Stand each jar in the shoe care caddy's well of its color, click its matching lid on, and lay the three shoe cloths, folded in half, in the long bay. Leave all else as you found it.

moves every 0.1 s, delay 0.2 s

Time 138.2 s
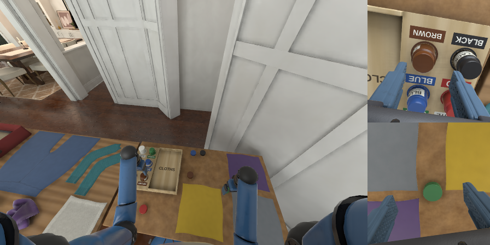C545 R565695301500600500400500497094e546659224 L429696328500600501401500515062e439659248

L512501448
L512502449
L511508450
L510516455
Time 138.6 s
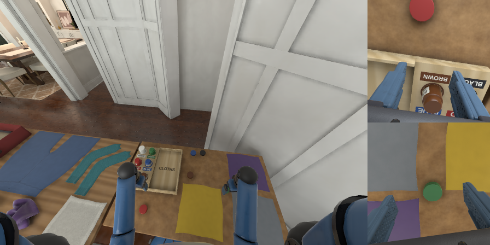C545 R565695301500600500400500497094e546659224 L433696308500600501401500515062e442660226

L507529470
L503540486
L501540495
L500534499
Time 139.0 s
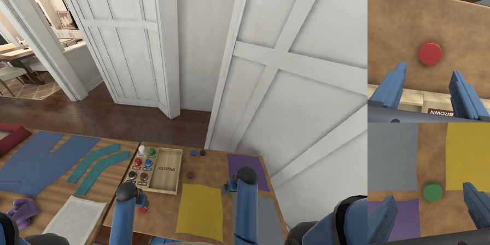C545 R565695301500600500400500497094e546659224 L437701289500600500401500515062e443656206

L500526499
L500517499
L500509499
hold
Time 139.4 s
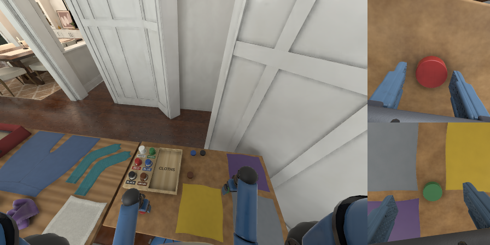C545 R565695301500600500400500497094e546659224 L438717287500600500401500515062e444655204

hold
L500500499500500500460
L500500499500500500460
L500501499500500500460
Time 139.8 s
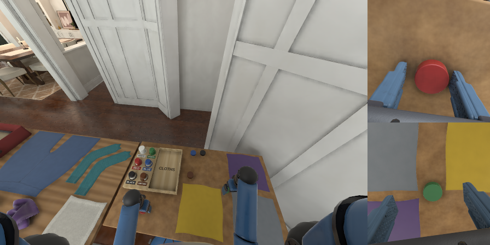C545 R565695301500600500400500497094e546659224 L438720287500600500401500515062e444655204

hold
L500501499500500500460
L500500499500500500460
L500501499501500500490
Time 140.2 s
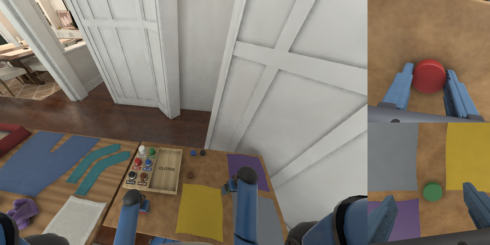C545 R565695301500600500400500497094e546659224 L438720287500600500401500515044e444655204

L500501499501500500490
L500501498500500500490
hold
hold
hold
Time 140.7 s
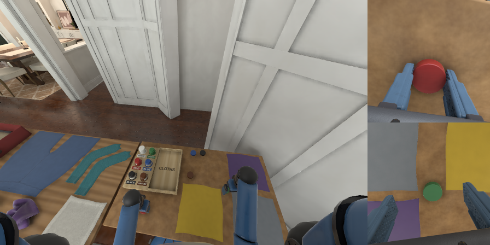C545 R565695301500600500400500497094e546659224 L438720287500600500401500515043e444655204

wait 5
L500494499
L500485499
L500474499
L499466500
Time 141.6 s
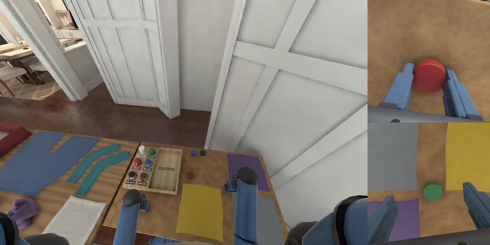C545 R565695301500600500400500497094e546659224 L438718287500600500401500515043e444655204

L497460507
L494461517
L489473531
L485488542
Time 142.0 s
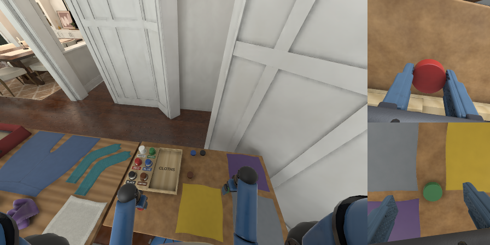C545 R565695301500600500400500497094e546659224 L437702289500600501401500515043e444656206

L483497547
L482500548
L482501548
L483501547
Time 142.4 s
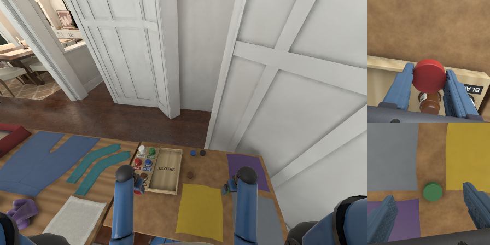C545 R565695301500600500400500497094e546659224 L431697308500600500401500515043e443660226

L483500547
L483500547
L483501547
L483501546
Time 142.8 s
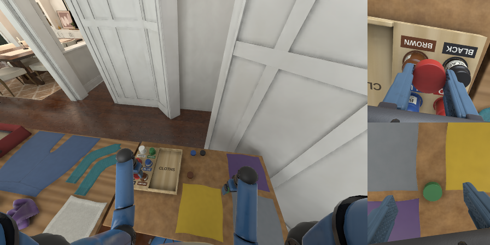C545 R565695301500600500400500497094e546659224 L423697330500600500401500515043e439659248

L485500542
L487500535
L491500526
L494500517
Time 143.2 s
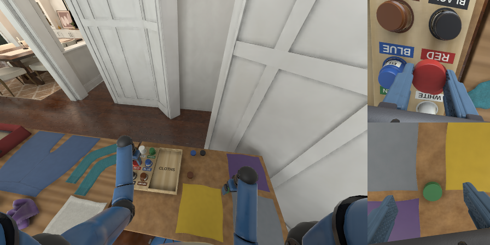C545 R565695301500600500400500497094e546659224 L416697350500600500401500515043e434653268

L497500508
hold
hold
hold
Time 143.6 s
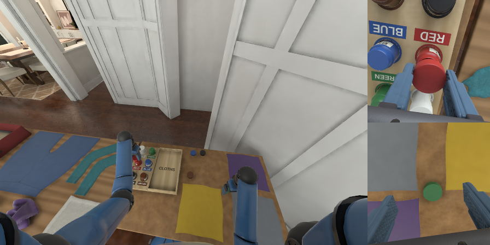C545 R565695301500600500400500497094e546659224 L414697357500600500401500515043e432649276

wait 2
L500501499
L500503499
L501505499
L501506498
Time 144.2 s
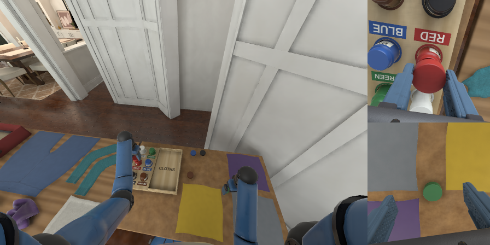C545 R565695301500600500400500497094e546659224 L414698357500600500401500515043e432649276

L501506498
L500505498
L500505498
L500506499
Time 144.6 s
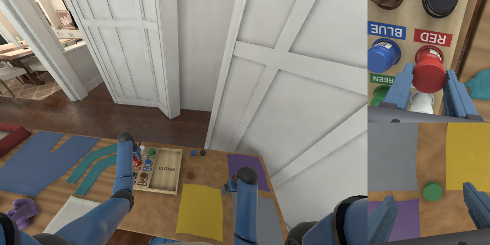C545 R565695301500600500400500497094e546659224 L414700357500600500401500515043e432649276

L500506499
L500506499
L500507499
L500506498
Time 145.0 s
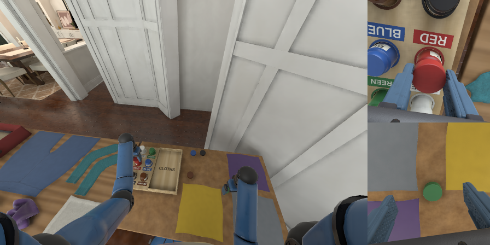C545 R565695301500600500400500497094e546659224 L414702357500600500401500515043e432649276

L500505498
L500500498
hold
L500500500
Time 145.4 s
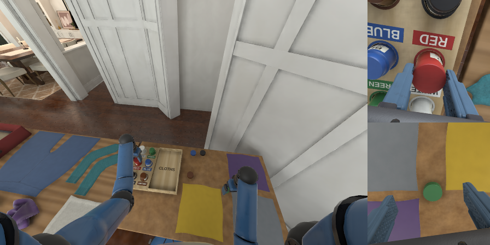C545 R565695301500600500400500497094e546659224 L414704357500600500401500515043e432649276

hold
hold
hold
hold
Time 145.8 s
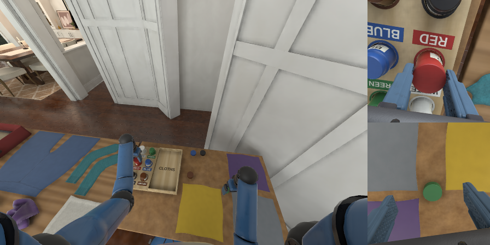C545 R565695301500600500400500497094e546659224 L414704357500600500401500515043e432649275

L500502499
L500504499
L500506499
L500508499
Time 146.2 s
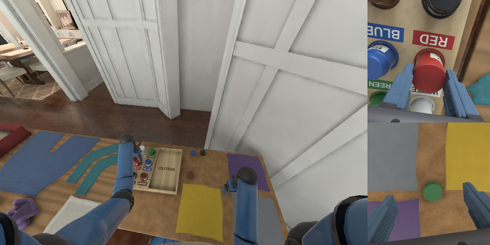C545 R565695301500600500400500497094e546659224 L414704357500600500401500515043e432649276

L500510499
L500512499
L500513499
R499501501 L500515499
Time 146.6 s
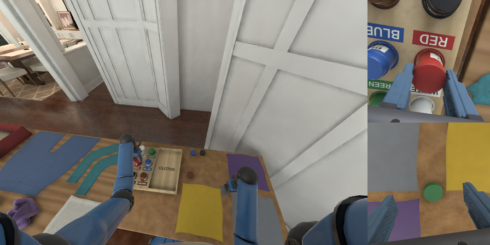C545 R565695302500600500400500497094e546659225 L414704358500600500401500515043e431649277

hold
hold
L500509499
L500505498
